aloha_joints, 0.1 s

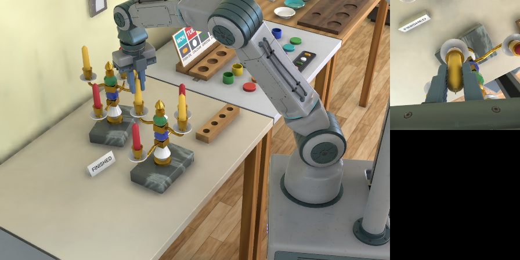R joints -9 31 -42 89 21 69 16, 557 -186 279, -1 -1 -100, -80 -60 2, 18. Torso joints 591. Base. Camera 233 1153 1153, 9 -79 -60, -99 -11 -1
[-0.159, 0.535, -0.739, 1.547, 0.360, 1.208, 0.281, 0.16, 0.591, 0.000, 0.000, 0.000]

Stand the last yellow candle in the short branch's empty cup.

[-0.159, 0.539, -0.736, 1.554, 0.363, 1.198, 0.280, 0.12, 0.591, 0.000, 0.000, 0.000]
